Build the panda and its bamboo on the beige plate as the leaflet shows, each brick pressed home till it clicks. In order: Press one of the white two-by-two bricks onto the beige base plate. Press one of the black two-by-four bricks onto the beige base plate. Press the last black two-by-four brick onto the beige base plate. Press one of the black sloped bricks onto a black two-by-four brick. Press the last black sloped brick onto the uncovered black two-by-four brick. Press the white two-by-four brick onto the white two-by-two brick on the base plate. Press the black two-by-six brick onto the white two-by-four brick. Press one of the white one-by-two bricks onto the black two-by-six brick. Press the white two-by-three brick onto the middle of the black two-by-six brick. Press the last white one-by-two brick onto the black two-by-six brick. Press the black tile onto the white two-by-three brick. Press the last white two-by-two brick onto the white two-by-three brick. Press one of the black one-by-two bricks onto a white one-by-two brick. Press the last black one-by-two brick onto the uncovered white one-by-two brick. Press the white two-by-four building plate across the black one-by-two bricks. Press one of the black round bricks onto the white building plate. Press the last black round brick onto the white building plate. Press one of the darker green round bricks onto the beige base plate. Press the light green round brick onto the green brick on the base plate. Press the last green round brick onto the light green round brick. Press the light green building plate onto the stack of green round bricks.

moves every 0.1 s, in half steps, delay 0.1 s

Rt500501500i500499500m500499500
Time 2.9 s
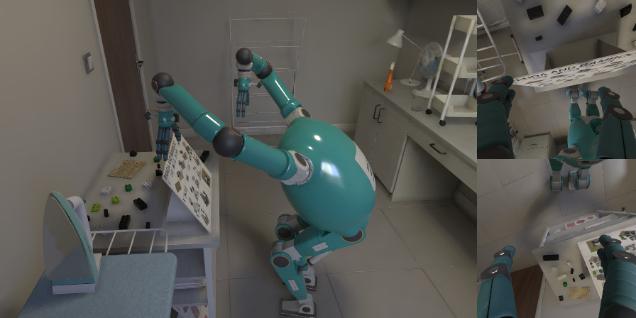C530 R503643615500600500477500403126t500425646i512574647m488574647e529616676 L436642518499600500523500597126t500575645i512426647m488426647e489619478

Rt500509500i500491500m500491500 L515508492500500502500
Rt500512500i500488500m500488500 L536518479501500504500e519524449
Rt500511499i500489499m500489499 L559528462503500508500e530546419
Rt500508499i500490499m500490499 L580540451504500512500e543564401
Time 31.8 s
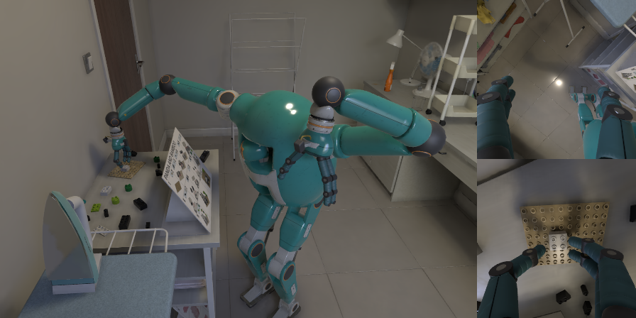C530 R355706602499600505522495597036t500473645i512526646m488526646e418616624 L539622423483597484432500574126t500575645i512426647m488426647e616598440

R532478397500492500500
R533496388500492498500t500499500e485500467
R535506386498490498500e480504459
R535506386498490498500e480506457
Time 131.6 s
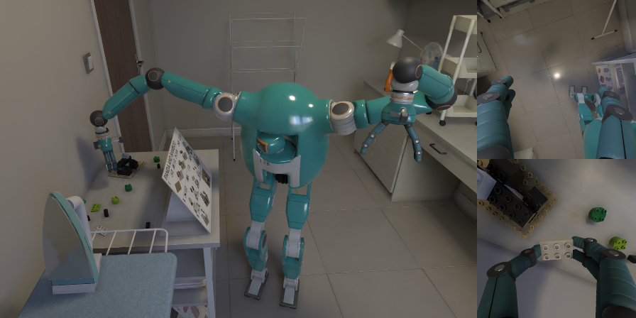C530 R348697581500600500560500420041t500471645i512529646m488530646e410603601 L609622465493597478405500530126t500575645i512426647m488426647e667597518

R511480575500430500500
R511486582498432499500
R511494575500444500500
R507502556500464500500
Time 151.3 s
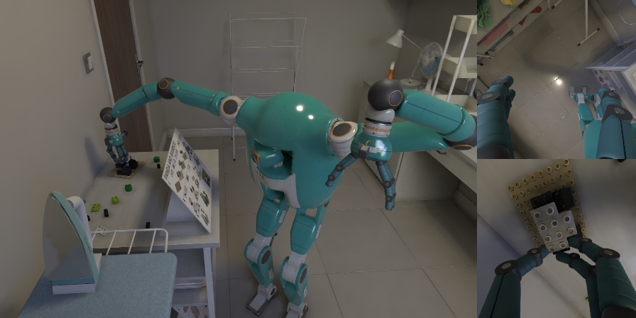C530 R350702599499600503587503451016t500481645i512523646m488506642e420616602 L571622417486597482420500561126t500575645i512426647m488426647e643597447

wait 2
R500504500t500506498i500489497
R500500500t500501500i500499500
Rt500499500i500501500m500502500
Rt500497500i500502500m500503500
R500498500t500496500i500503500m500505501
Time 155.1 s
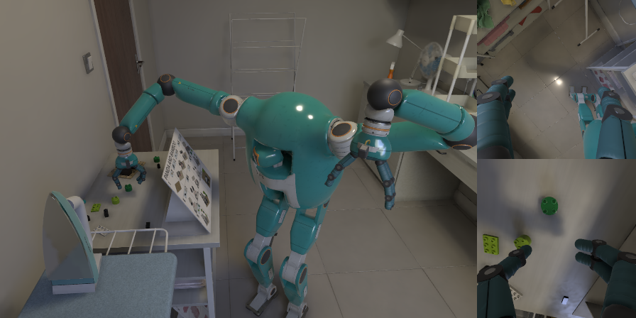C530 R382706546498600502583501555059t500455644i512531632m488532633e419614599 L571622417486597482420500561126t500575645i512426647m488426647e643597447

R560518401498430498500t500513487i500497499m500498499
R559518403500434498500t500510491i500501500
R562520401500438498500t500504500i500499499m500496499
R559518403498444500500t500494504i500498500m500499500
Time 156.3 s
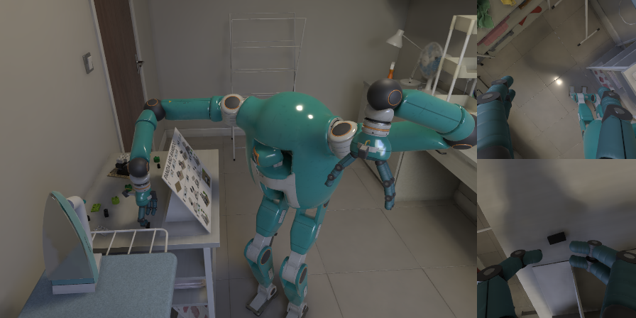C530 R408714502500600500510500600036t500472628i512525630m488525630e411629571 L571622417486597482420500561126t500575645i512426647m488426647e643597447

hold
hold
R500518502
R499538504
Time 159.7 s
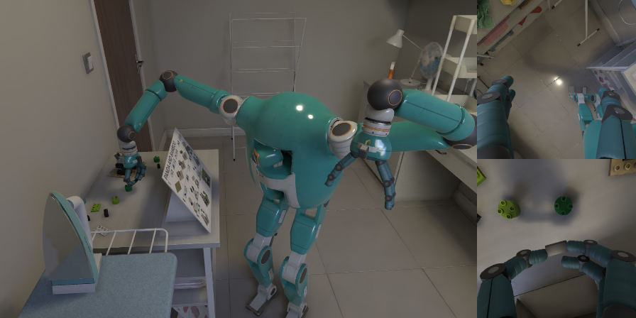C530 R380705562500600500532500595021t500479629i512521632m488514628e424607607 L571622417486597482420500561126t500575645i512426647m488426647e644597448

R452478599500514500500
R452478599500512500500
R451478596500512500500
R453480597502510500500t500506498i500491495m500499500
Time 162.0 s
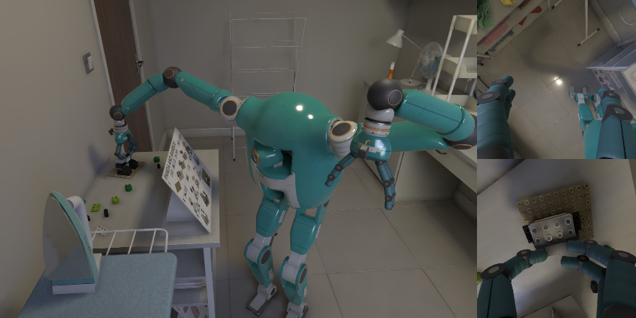C530 R360699604497600509541493591021t500479630i512521631m488513628e426605609 L571622417486597482420500561126t500575645i512426647m488426647e643597447

R500512500
R500516500
R500516500
R500514500
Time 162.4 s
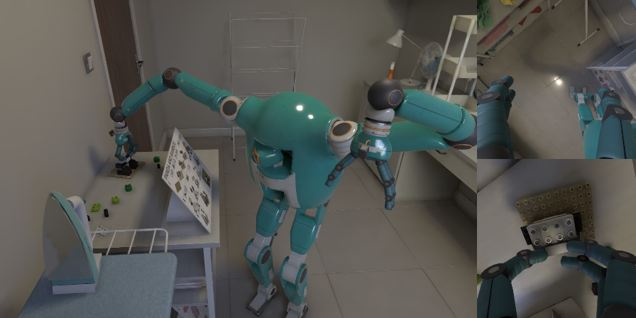C530 R360701604497600509541493591021t500479630i512522630m488513628e425607609 L571622417486597482420500561126t500575645i512426647m488426647e643597447

hold
hold
R500506500
R500502500
hold
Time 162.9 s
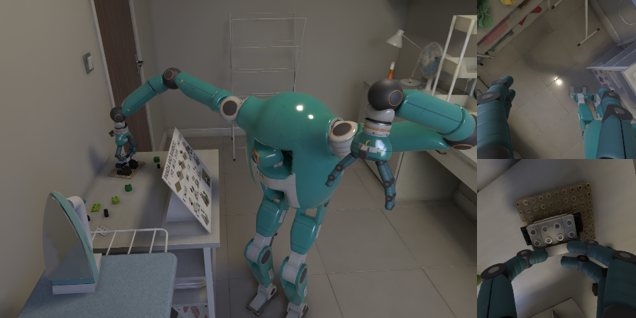C530 R360701604497600509541493591021t500479629i512522630m488513628e425607609 L571622417486597482420500561126t500575645i512426647m488426647e643597447

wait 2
R500500500t500502499i500495499
Rt500500499i500499500
R500500500t500498500i500502500m500502500
Rt500497500i500503500m500503500
Rt500496500i500505500m500505500
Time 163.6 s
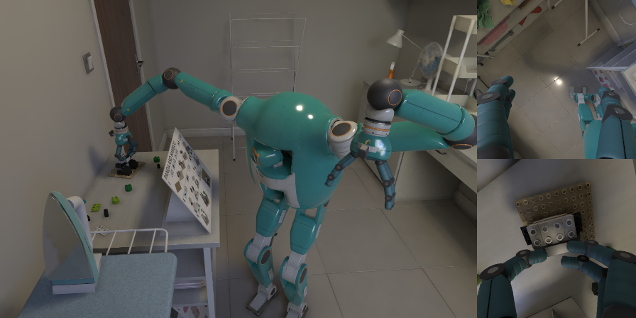C530 R360701604497600509541493591023t500478629i512522630m488514628e425606609 L571622417486597482420500561126t500575645i512426647m488426647e643597447

Rt500494500i500506500m500510501
Rt500496500i500502500m500509501
Rm500507501
Rm500504501
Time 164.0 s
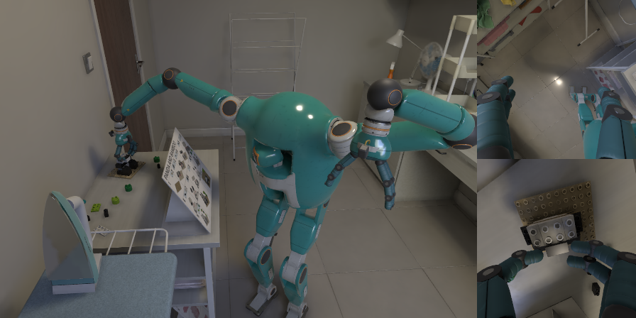C530 R360701604497600508541493591035t500473629i512527630m488523629e425606609 L571622417486597482420500561126t500575645i512426647m488426647e643597447

hold
hold
R500494500m500501501
R502488500
R513474496500498500500
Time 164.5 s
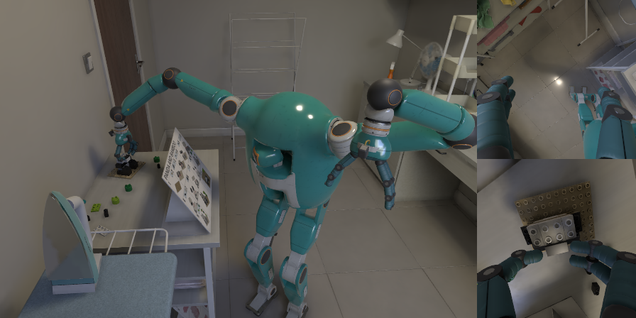C530 R360700604497600509541493591037t500472629i512527630m488526630e426606609 L571622417486597482420500561126t500575645i512426647m488426647e643597447

R530464488500494500500
R558464475500482500500
R583470465500472500500
R594478460498466500500
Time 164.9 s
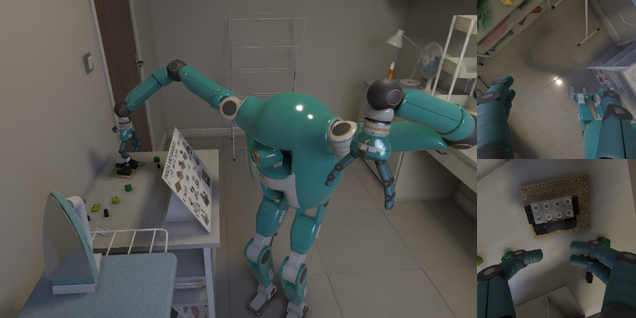C530 R369694600496600508532493594037t500472629i512527630m488526631e431599612 L571622417486597482420500561126t500575645i512426647m488426647e643597447

R592482462498466500500
R575488470500474498500
R551492479500484498500e525480511
R526496487
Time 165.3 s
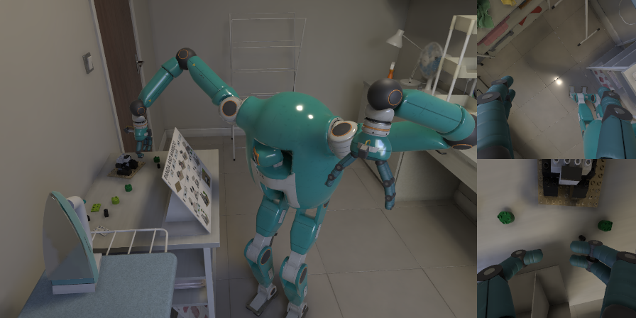C530 R387690593495600508511493599037t500472629i512527630m488526631e441587615 L571622417486597482420500561126t500575645i512426647m488426647e643597447

hold
hold
R500500500
B500500499
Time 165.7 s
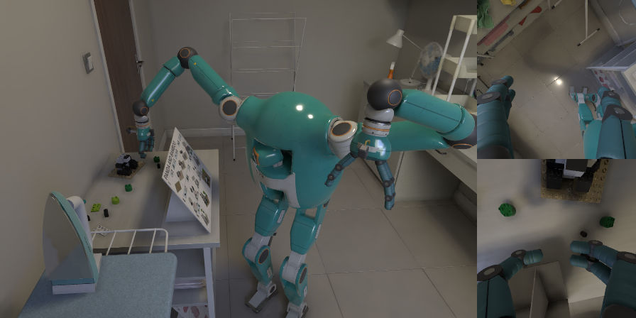C530 R389690592495600507510493599037t500472629i512527630m488526631e442586617 L571622417486597482420500561126t500575645i512426647m488426647e644597448

B499497491
B497491475
B495485458
B493480444
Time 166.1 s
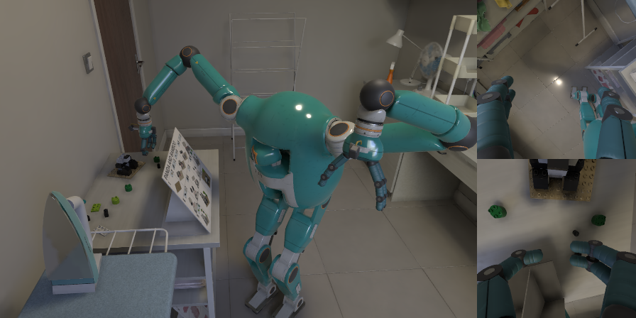C530 R390690601495600508515493599037t500472629i512526630m488526631e444586621 L564622417485597483424500564126t500575645i512426647m488426647e639597446

B492477436
B492476433
B492478437
R500500500 B493481445
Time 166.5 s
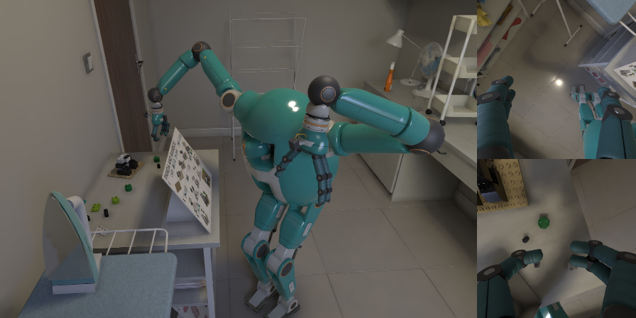C530 R398690640497600508533493594037t500472629i512526630m488526631e454586648 L533622426483597486437500578126t500575645i512426647m488426647e615597439

B495485459
B497491475
hold
hold
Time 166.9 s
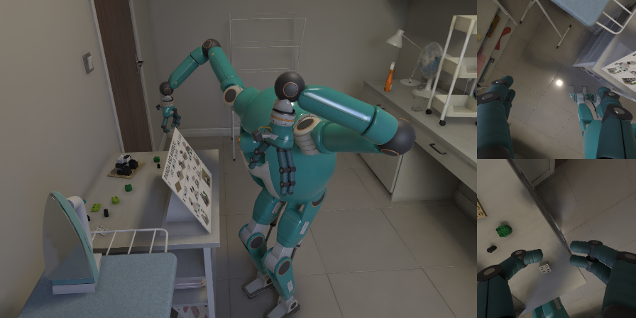C530 R406690661498600508543494590037t500472629i512526630m488526631e465586665 L517622434481597487446500584126t500575645i512426647m488426647e596597438

hold
hold
hold
hold
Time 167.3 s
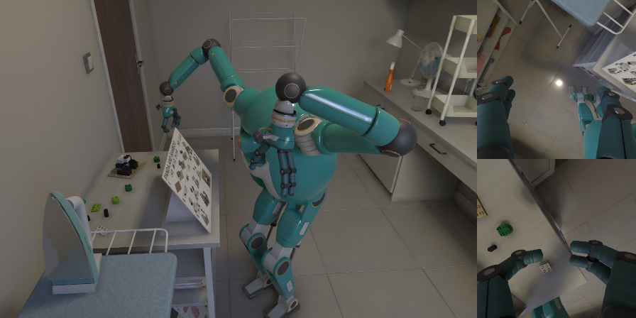C530 R406690660498600508543493590037t500472629i512526630m488526631e465586665 L518622433481597487446500584126t500575645i512426647m488426647e597597438

hold
R519516484500494500500t500498500i500502501m500503500
R538536467498488498500t500497500i500503501
R555552453495480497500
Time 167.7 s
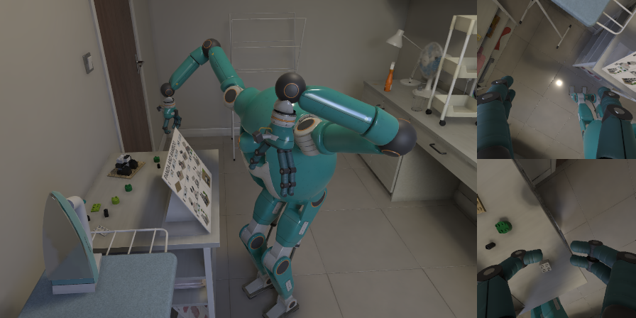C530 R408692657498600508540494591039t500472629i512527631m488527631e465586665 L518622433481597487446500584126t500575645i512426647m488426647e597597438

R566562445493472495500
R571568440491470496500
R567564441491472498500
R553550454494478499500
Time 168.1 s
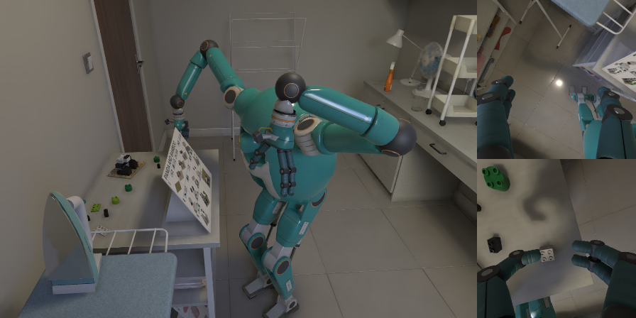C530 R422706645499600502521498598042t500470629i512529631m488529631e462587664 L518622433481597487446500584126t500575645i512426647m488426647e597597438

R536534468498488498500
R519518484500494498500
R509508492
hold
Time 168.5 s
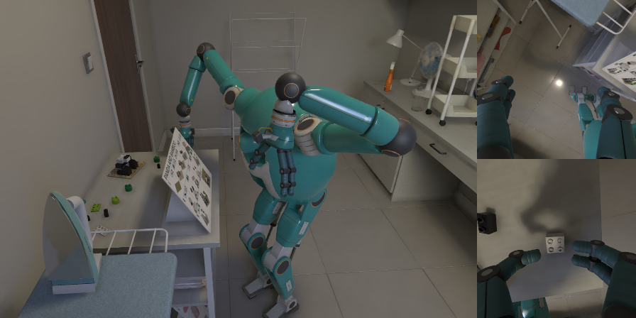C530 R429712639500600501512499599042t500470629i512529631m488529631e458590664 L518622433481597487446500584126t500575645i512426647m488426647e597597438

hold
hold
R500518500
R502534500
R502538500
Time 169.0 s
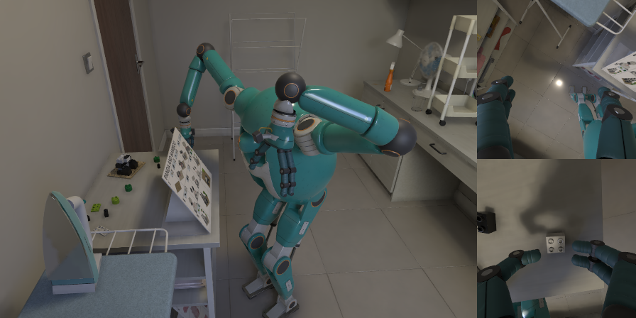C530 R429714639500600500513500599042t500470629i512529631m488529631e457591664 L518622433481597487446500584126t500575645i512426647m488426647e597597438

R500532500
R500520498498500502500
hold
hold
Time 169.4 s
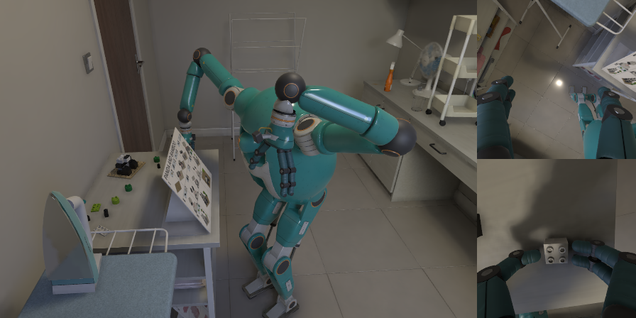C530 R429721639500600500513500599042t500470629i512529631m488529631e453596664 L518622433481597487446500584126t500575645i512426647m488426647e597597438

hold
Rt500511500i500491500m500491500
Rt500514500i500488500m500488500
Ri500488500m500488500
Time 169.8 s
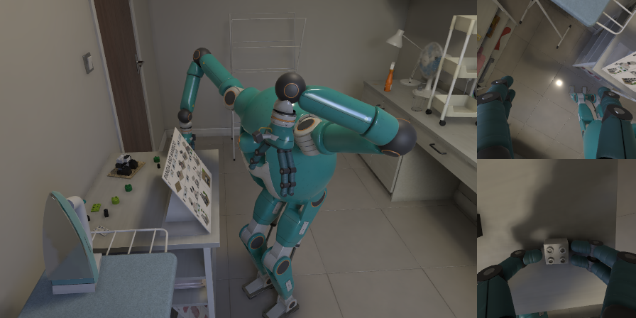C530 R429720639500600500512500599033t500475630i512525631m488525631e453596664 L518622433481597487446500584126t500575645i512426647m488426647e597597438

Rt500500498i500499498m500499498
Rt500505495i500495496m500496496
Rt500511492i500491494m500492494
R491488498
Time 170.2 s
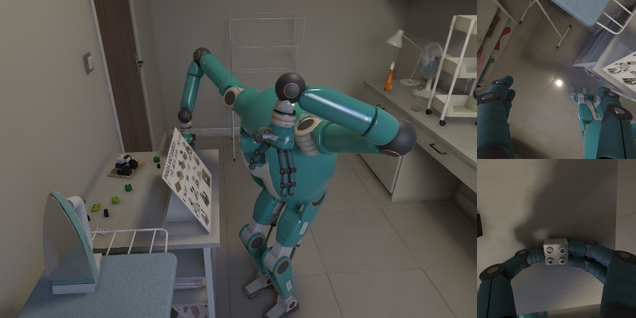C530 R429720639500600500512500599027t500478628i512522630m488522630e453596664 L518622433481597487446500584126t500575645i512426647m488426647e597597438

R480466492t500513495i500489496m500489496
R457450483
R428444468500502500500
R408444461t500513494
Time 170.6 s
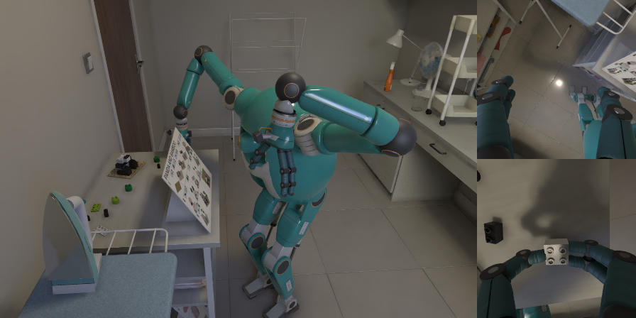C530 R422713636499600500513500599026t500479629i512522630m488522630e455594664 L518622433481597487446500584126t500575645i512426647m488426647e597597438

R401448456500504498500
R398452454500506498500
R396456455500506500500
R396462455
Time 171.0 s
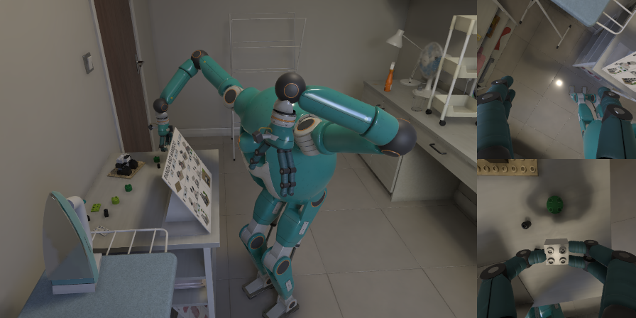C530 R401702627500600500516500599026t500479629i512522630m488522630e450599663 L518622433481597487446500584126t500575645i512426647m488426647e597597438

R394468453500504502500
R392476454500506502500e437568462
R389482452500506500500e431566445
R391486452502504500500
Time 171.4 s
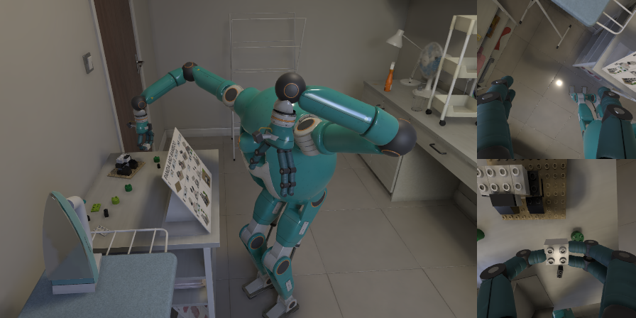C530 R375695616501600499520500598026t500479629i512522630m488522630e434616655 L518622433481597487446500584126t500575645i512426647m488426647e597597438

R394490453502504502500
R412498462
R437504475
R463508488
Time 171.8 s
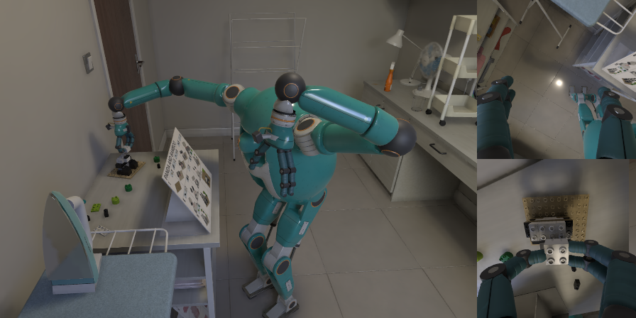C530 R356694608501600500522500598026t500479629i512522630m488522630e422626639 L518622433481597487446500584126t500575645i512426647m488426647e597597438

R483506496
R491502498
hold
hold
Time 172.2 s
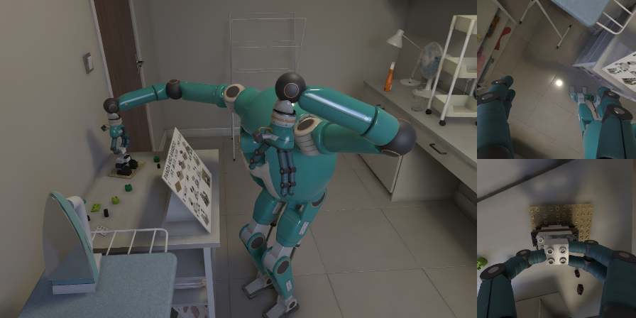C530 R353695607500600500522500598026t500479629i512522630m488522630e421628636 L518622433481597487446500584126t500575645i512426647m488426647e597597438

hold
hold
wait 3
R502510498498500502500
R503518493497500503500
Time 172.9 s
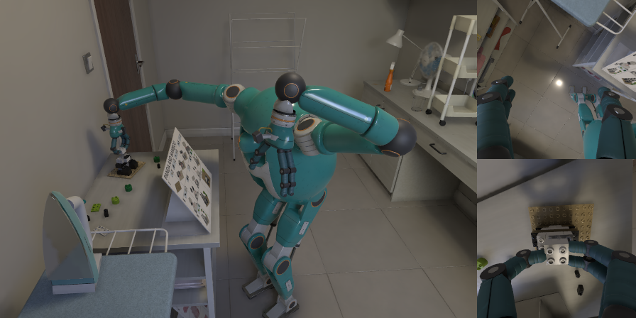C530 R353695607500600500522500598026t500479629i512522630m488522630e421628636 L518622433481597488446500584126t500575645i512426647m488426647e597597438

R501516496
R500510498
R500508500
R500508500
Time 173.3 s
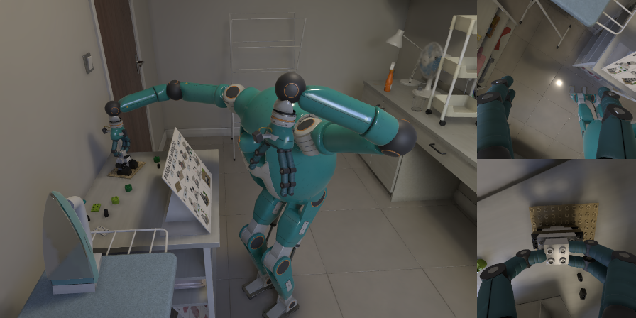C530 R353698606499600499522501598026t500479629i512522630m488522630e421629637 L518622433481597487446500584126t500575645i512426647m488426647e597597438

R500508500
R502508500
R502512500
R500516500
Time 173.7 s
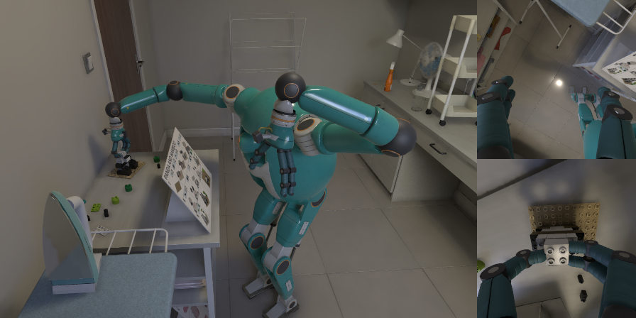C530 R353700606498600499522501597026t500479629i512522630m488522630e421629637 L518622433481597487446500584126t500575645i512426647m488426647e597597438

R500522500
R500528500
hold
hold
R502514500
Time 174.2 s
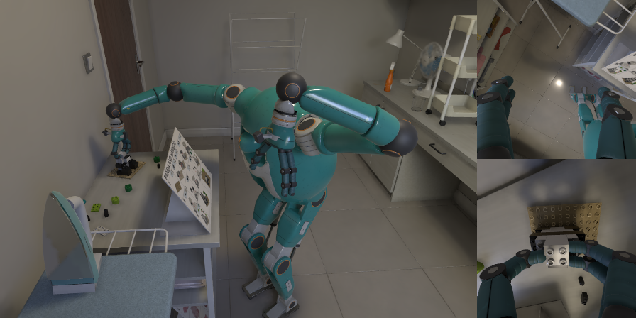C530 R353701606498600499522502597026t500479628i512522629m488522629e421630636 L518622433481597488446500584126t500575645i512426647m488426647e597597438

R502508500
R502506500
hold
hold
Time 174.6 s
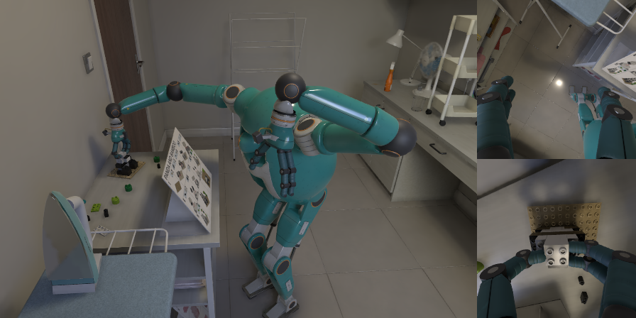C530 R353701606498600499522502597026t500479628i512522630m488522629e421630637 L518622433481597488446500584126t500575645i512426647m488426647e597597438

R500506500t500510495i500492497m500492497
R500502500t500503498i500497499m500497499
Rt500499500i500501500m500501500
Rt500498500i500502500m500502500
Rt500497500i500503500m500503500
Rt500497500i500503500m500503500
R500498500t500497500
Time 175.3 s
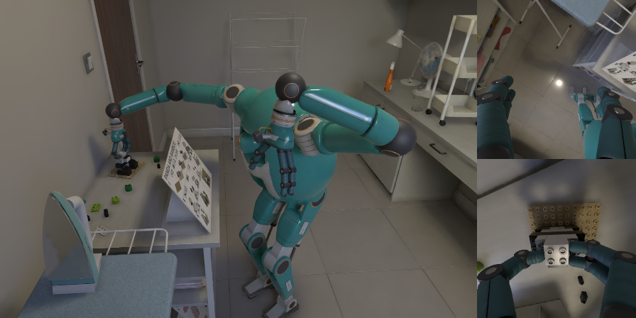C530 R353701606499600499522501598032t500476628i512524630m488524629e421630636 L518622433481597487446500584126t500575645i512426647m488426647e597597438

R502492500i500502500
R511474502t500498501m500501501
R525460503500496500500i500501501m500501501
R557466508500482502500
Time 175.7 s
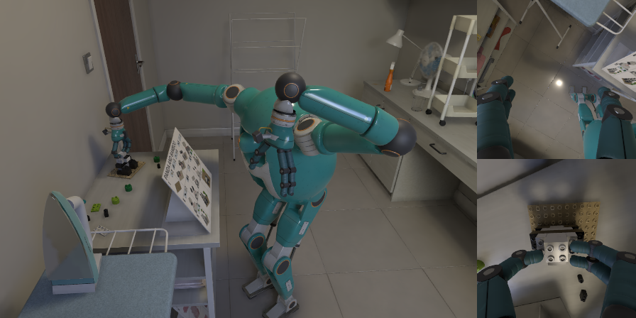C530 R354699606499600499522501598036t500473629i512527630m488526630e422629638 L518622433481597487446500584126t500575645i512426647m488426647e597597438

R589486514500464500500
R608504518500450500500
R612516517502442500500
R612526515502436498500
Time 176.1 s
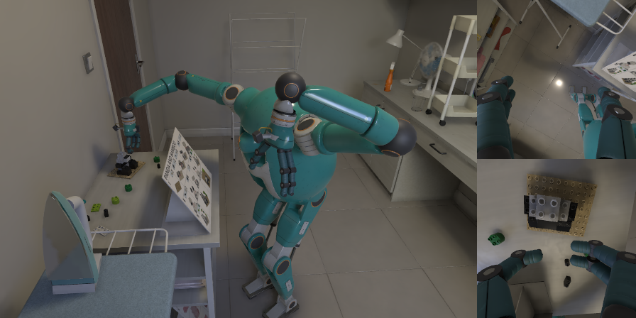C530 R374695609497600499493500600038t500472629i512527631m488527630e434616654 L518622434481597488446500584126t500575645i512426647m488426647e597597438

R607534514500432498500
R603544513500432498500
R599550514502434498500
R595552512502442498500
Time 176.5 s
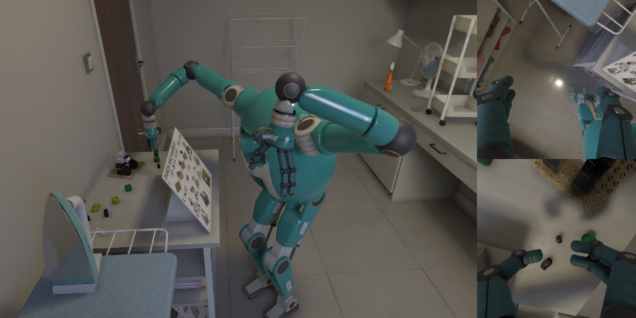C530 R394701611498600500451500587038t500472629i512527631m488527630e440610660 L518622433481597488446500584126t500575645i512426647m488426647e597597438

R586548512500452498500
R568538510500466498500
R546526506500480500500
R525516503500490500500
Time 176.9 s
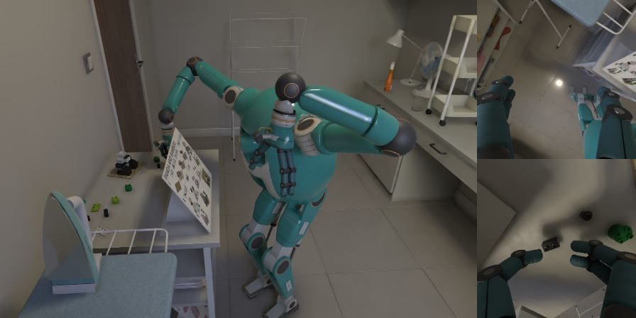C530 R414712614500600500422500563038t500472629i512527631m488527630e444606662 L518622433481597487446500584126t500575645i512426647m488426647e597597438

R511508502
hold
hold
hold
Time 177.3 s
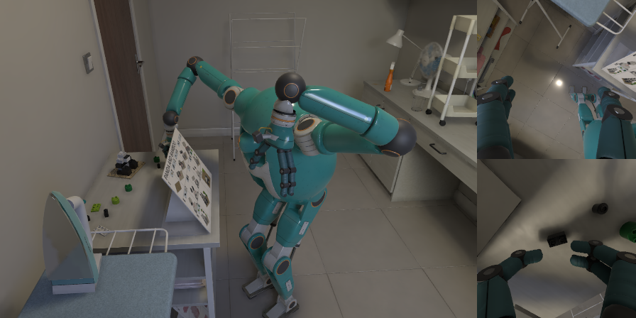C530 R416714614500600500421500561038t500472629i512527631m488527630e444606662 L518622433481597487446500584126t500575645i512426647m488426647e597597438

R498516500t500499500i500501500m500501500
R498534502
R499540504
R498534502t500499500m500501500
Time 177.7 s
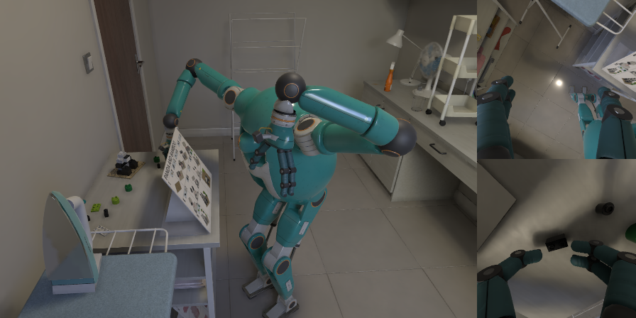C530 R416719614500600500421500561039t500471629i512528631m488527630e442610662 L518622433481597488446500584126t500575645i512426647m488426647e597597438

R498520500
R500508500500498500500
R500500500
R500500500500500500500
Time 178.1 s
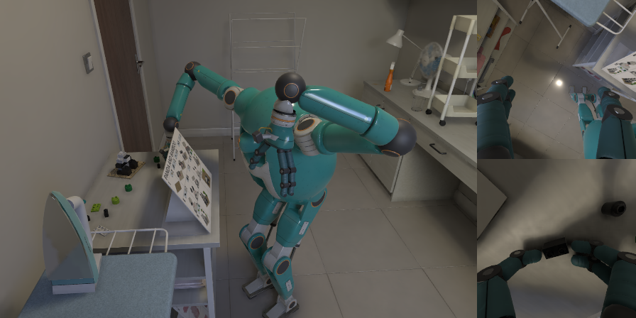C530 R416722615500600500420500560040t500471629i512528631m488528630e442612662 L518622433481597487446500584126t500575645i512426647m488426647e597597438

Rt500505500i500496500m500496500
Rt500513500i500488500m500488500
Ri500488500m500488500
Ri500488500m500488500
Rt500497499i500498498m500501500
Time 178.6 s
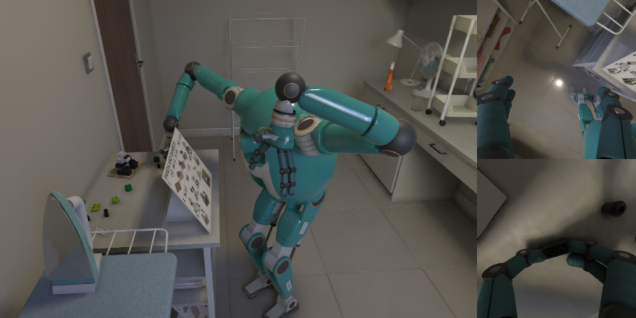C530 R416722614500600500420500560025t500479630i512522632m488519631e442612662 L518622433481597487446500584126t500575645i512426647m488426647e597597438

Rt500501496i500494495m500501498
Rt500505495i500492494m500499497
Rt500508495i500493496
R498496500t500510496i500490497m500494498
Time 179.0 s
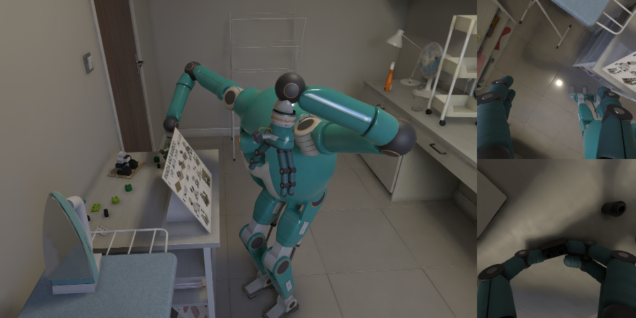C530 R416722614500600500420500560024t500477628i512521630m488517629e441612662 L518622433481597488446500584126t500575645i512426647m488426647e597597438

R490476500i500489497
R475454499500498500500i500487496m500496499
R451440498500496500500t500509497i500486495m500497500
R428436499500494500500i500485494
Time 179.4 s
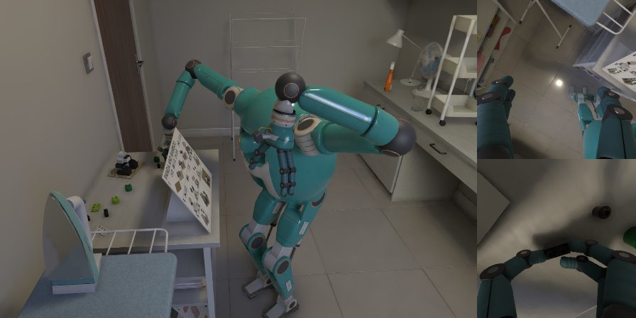C530 R413717614500600500420500560020t500479628i512522632m488511627e443609662 L518622433481597487446500584126t500575645i512426647m488426647e597597438

R412438500500492500500t500510496m500498500
R406440500500492500500
R403446498500492500500
R402450499500490500500e466526475
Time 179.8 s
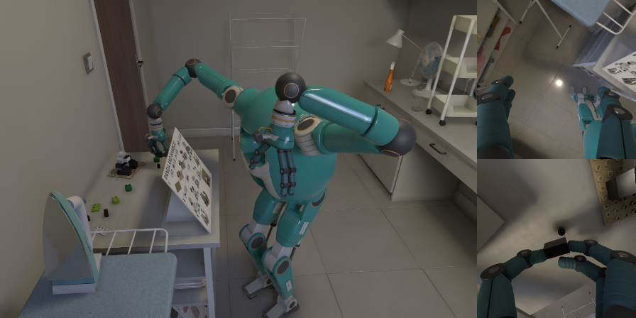C530 R396703615500600500417500556019t500480629i512522632m488509627e442609661 L518622433481597487446500584126t500575645i512426647m488426647e597597438

R397460498500490500500
R393466496500490500500
R396478500502492500500
R402484501502494502500
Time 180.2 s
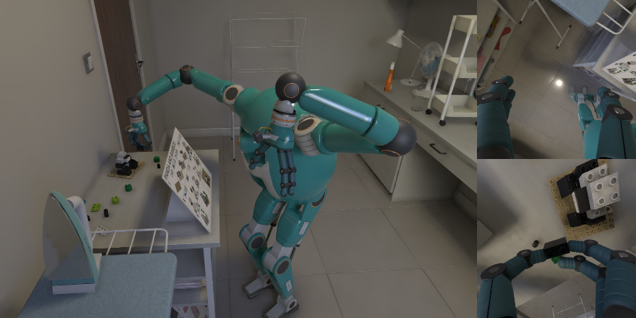C530 R371694614501600499413501549019t500480630i512522632m488509627e430619651 L518622433481597487446500584126t500575645i512426647m488426647e597597438

R426496499
R453504500500498502500
R476504501
R488502501
